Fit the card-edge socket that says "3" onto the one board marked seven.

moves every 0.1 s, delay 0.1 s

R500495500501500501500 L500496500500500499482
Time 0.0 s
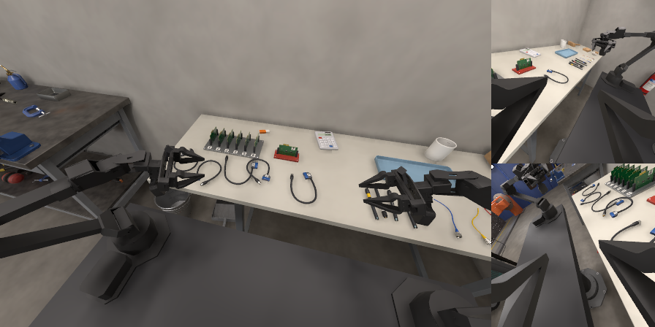C545 R583602330408533522530520593066 L469600345596523517519495402066

L508487509499497497500
L519473524498493493500
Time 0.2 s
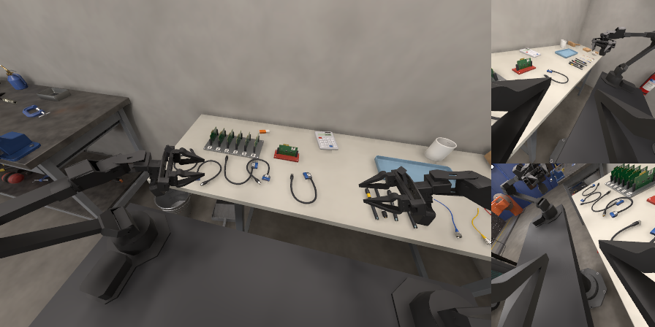C545 R583602330408533522530520593066 L469600345596523517519495402048

L531461538496488490500
L537457547495485490500
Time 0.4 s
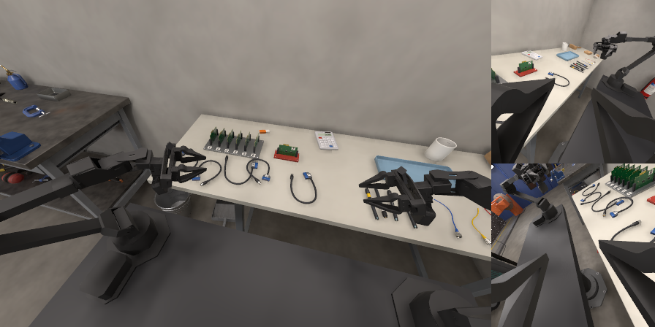C545 R583602330408533522530520593066 L474594351596518524526492404048

L540461551493483491500
L542467553493482493500
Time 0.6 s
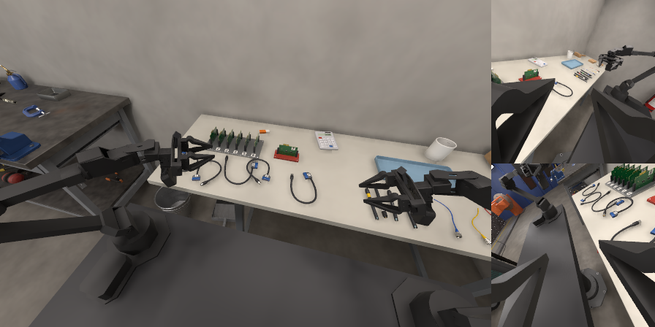C545 R583602330408533522530520593066 L478590357594515530532488406048

L544477554492481495500
L544487553491480497500
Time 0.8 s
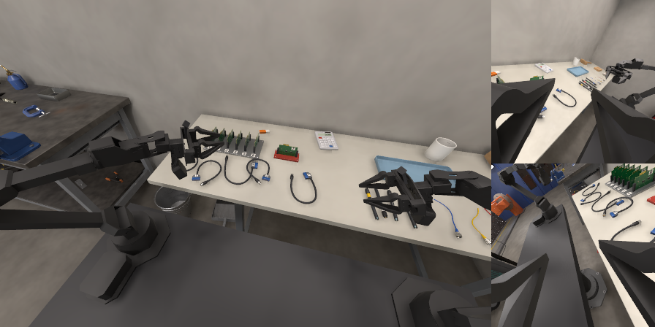C545 R583602330408533522530520593066 L486586367590515541543482411048

L544497552490479499500
L542505549489479502500
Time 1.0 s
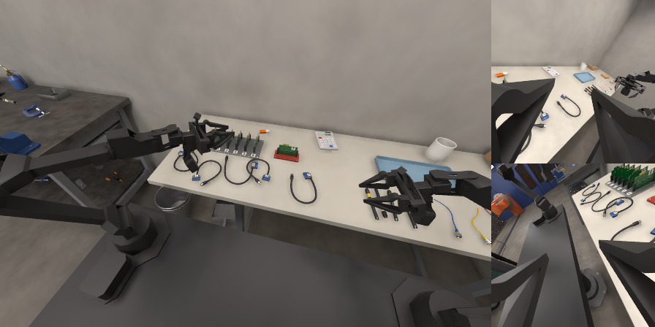C545 R583602330408533522530520593066 L491586373587516547550479416048

L541515544488480505500
L539525536487481508500
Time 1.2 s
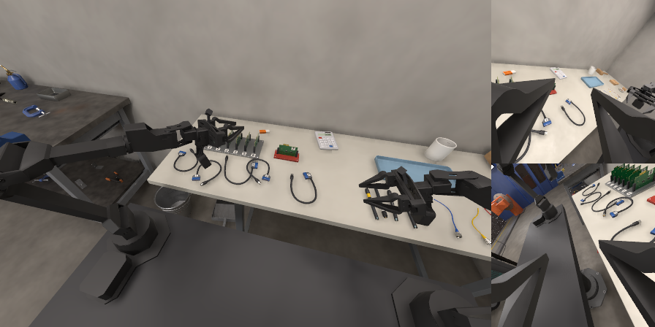C545 R583602330408533522530520593066 L498589382579523557562475425048

L536534528485482509500
L534540522485483511500
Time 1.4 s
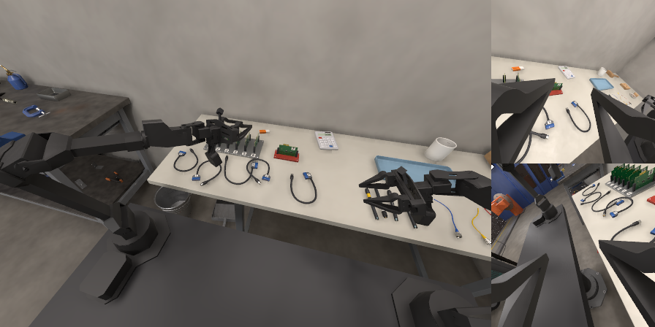C545 R583602330408533522530520593066 L504595387571532563570473434048

L532545515486485513500
L531550509486487514500
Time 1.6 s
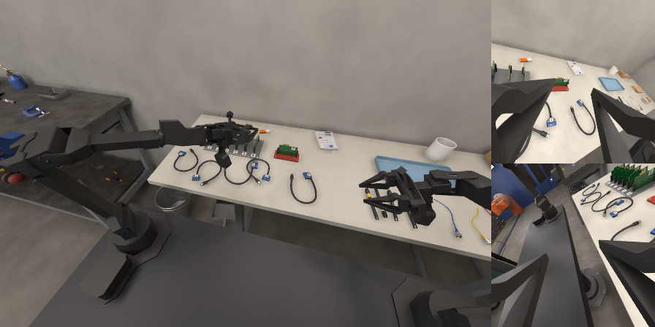C545 R583602330408533522530520593066 L507601389565540565576473440048

L529553503486488515500
L527555498486489516500
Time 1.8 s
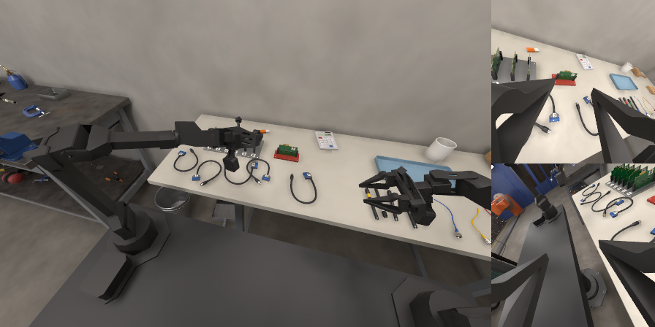C545 R583602330408533522530520593066 L511610390557550565582476448048

L524556493486491517500
L521557489486492517500
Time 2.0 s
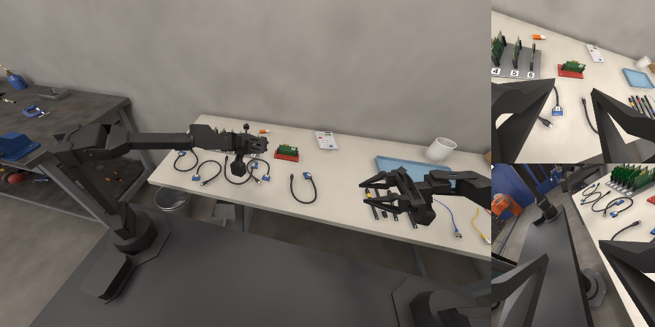C545 R583602330408533522530520593066 L515622389546562564587482455048

L519558486486493517500
L517560484486494517500
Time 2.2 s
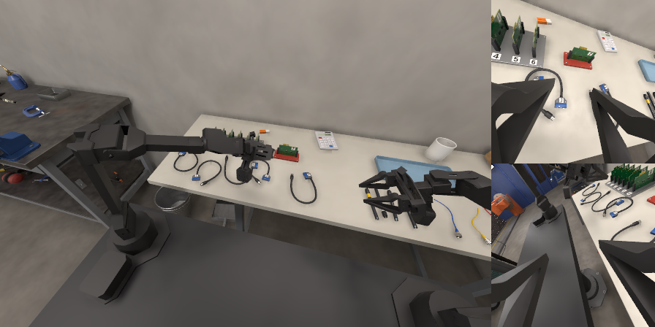C545 R583602330408533522530520593066 L517629388539569561590486459048

L516561485487495516500
L515560487488496515500
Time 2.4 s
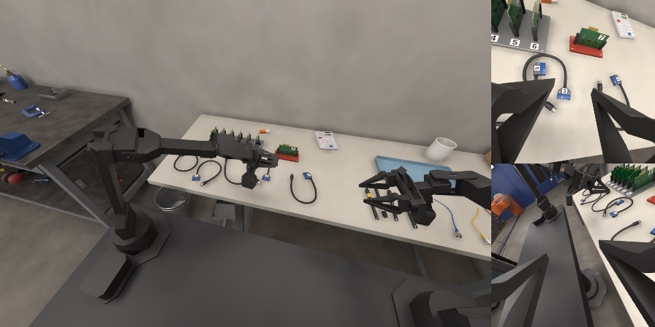C545 R583602330408533522530520593066 L519639385530577557592492462048

L513550493491497511500
L511536500494498506500
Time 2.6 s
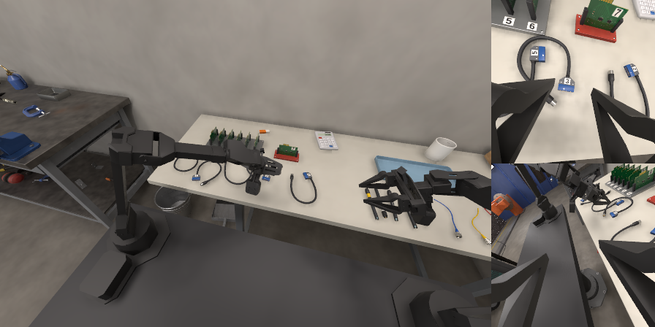C545 R583602330408533522530520593066 L521649384522582552594497465048

L509520504
L506507505
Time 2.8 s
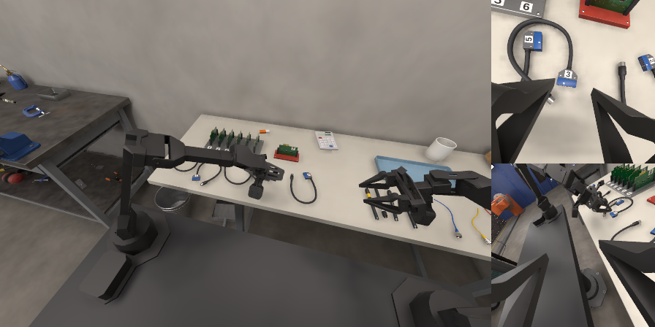C545 R583602330408533522530520593066 L522655384519584550594499466048

L505499505
hold
